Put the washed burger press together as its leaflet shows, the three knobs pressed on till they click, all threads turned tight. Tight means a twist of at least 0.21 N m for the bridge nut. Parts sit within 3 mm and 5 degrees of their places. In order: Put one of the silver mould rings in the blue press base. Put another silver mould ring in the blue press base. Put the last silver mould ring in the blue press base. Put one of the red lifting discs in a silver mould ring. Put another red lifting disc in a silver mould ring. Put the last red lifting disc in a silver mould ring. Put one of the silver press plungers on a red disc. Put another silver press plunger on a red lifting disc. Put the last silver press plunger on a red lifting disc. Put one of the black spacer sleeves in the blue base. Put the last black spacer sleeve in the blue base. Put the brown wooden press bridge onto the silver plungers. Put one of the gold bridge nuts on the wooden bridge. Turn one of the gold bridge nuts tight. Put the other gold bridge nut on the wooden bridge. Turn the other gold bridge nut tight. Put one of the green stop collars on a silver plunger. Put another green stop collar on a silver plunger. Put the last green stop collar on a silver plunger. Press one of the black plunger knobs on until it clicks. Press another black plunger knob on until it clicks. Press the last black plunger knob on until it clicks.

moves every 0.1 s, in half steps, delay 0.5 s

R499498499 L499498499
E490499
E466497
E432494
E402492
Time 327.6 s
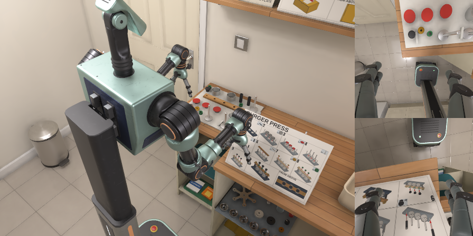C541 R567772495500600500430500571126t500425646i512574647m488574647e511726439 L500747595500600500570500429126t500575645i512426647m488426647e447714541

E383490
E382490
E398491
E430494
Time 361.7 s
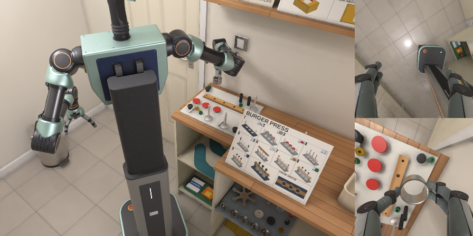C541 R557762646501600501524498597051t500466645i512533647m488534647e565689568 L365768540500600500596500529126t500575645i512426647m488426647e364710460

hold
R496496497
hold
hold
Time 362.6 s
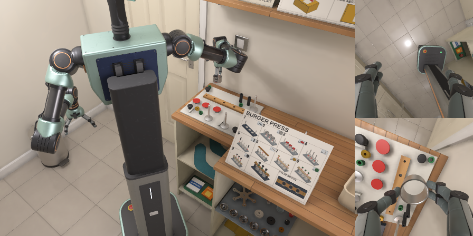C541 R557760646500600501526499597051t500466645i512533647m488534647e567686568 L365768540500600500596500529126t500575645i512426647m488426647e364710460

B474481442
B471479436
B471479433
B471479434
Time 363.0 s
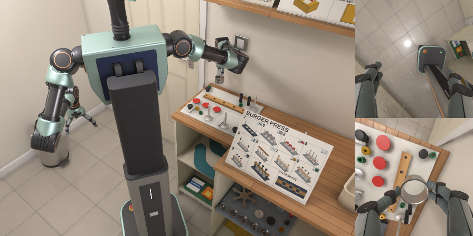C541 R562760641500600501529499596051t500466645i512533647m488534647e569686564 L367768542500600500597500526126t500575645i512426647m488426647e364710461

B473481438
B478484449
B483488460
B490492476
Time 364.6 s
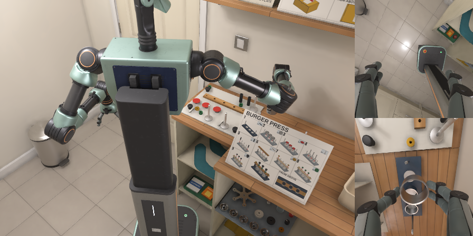C541 R625760567500600501562499578051t500466645i512533647m488534647e603686492 L406768548500600500599500488126t500575645i512426647m488426647e374710475

R491584483
R493574489
R495554496500500497500
R496530499
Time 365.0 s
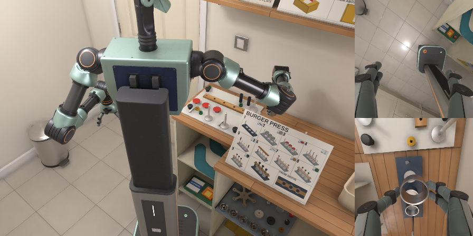C541 R624764567500600501562499578051t500466645i512533647m488534647e602687492 L406768548500600500599500488126t500575645i512426647m488426647e374710475

R497512500
R500508497
R498514496
R498510499
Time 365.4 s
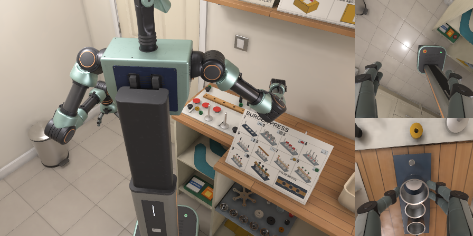C541 R623781564500600501562499578051t500466645i512533647m488534647e594699493 L406768548500600500599500488126t500575645i512426647m488426647e374710475

hold
hold
Rt500509499i500493499m500493499
R497496500t500503500i500498500m500498500
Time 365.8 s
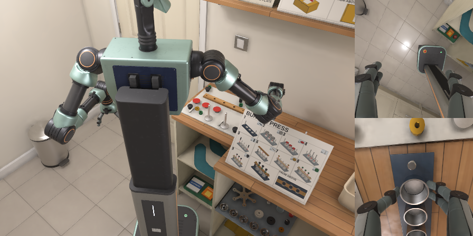C541 R623785564501600501562499578051t500466645i512533647m488534647e591702494 L406768548500600500599500488126t500575645i512426647m488426647e374710475

Rt500499500i500501500m500501500
Rt500498500i500502500m500502500
Rt500497500i500504500m500503500
Rt500496500i500505500m500504500
Rm500504500
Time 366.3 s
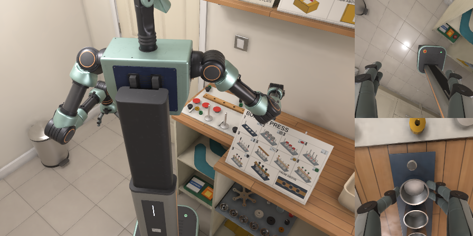C541 R623787564501600500562499578051t500466645i512533647m488534647e591703495 L406768548500600500599500488126t500575645i512426647m488426647e374710475

Rm500502500
R500494497
R496472499
R491450505500498500500
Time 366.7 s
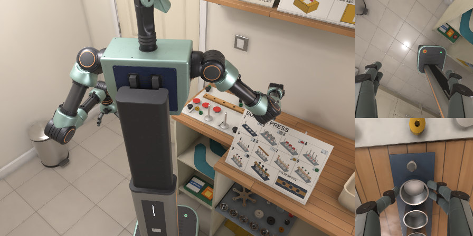C541 R623787564501600501562499578057t500463646i512536647m488537647e591703495 L406768548500600500599500488126t500575645i512426647m488426647e374710475

R468450528500494500500
R442462551500492500500
R425478566500488500500
R421490570499486502500
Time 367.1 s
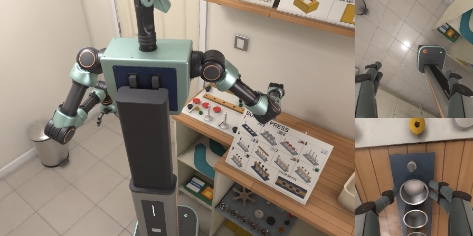C541 R623786564501600501562499578062t500460646i512539647m488539647e591703495 L406768548500600500599500488126t500575645i512426647m488426647e374710475

R422496573499486502500
R421498571500484500500
R421498568500482500500
R424498567500482500500
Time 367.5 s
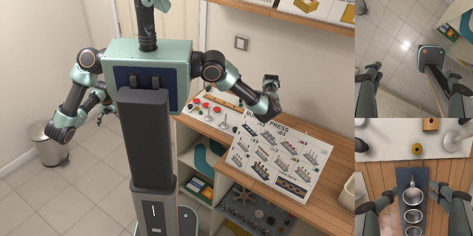C541 R616777570501600501559499581062t500460646i512539647m488539647e591703496 L406768548500600500599500488126t500575645i512426647m488426647e374710475

R420498566500482500500
R419498561500482500500
R413498556500480500500
R411498552501480498500
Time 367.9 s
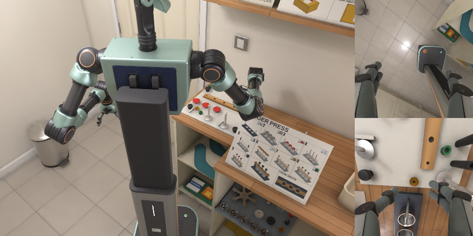C541 R599776586500600500550499587062t500460646i512539647m488539647e579713509 L406768548500600500599500488126t500575645i512426647m488426647e374710475

R407498547501480498500
R405498540500482500500
R405498537500482500500
R402498537500482500500
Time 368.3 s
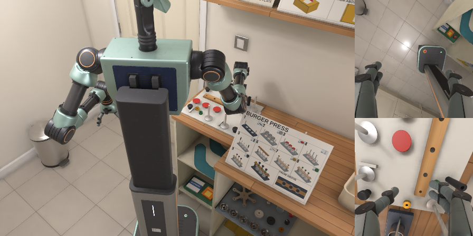C541 R580776603500600500536500593062t500460646i512539647m488539647e564718524 L406768548500600500599500488126t500575645i512426647m488426647e374710475

R406498535500484500500
R403498536500484500500
R404504534502486501500
R410512533502488501500
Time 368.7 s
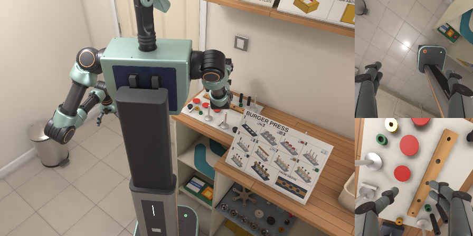C541 R562776612500600500523500597062t500460646i512539647m488539647e548719534 L406768548500600500599500488126t500575645i512426647m488426647e374710475

R428528527500490500500
R451540517500492500500
R478528505
R493508499
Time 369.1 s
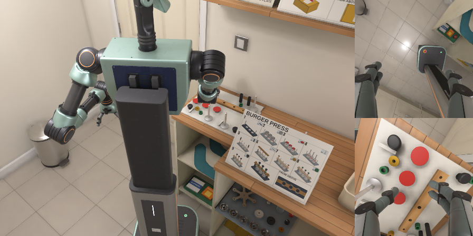C541 R538776622501600500509500600062t500460646i512539647m488539647e533716542 L406768548500600500599500488126t500575645i512426647m488426647e374710475

R501500498502500501500
R502498497
hold
hold
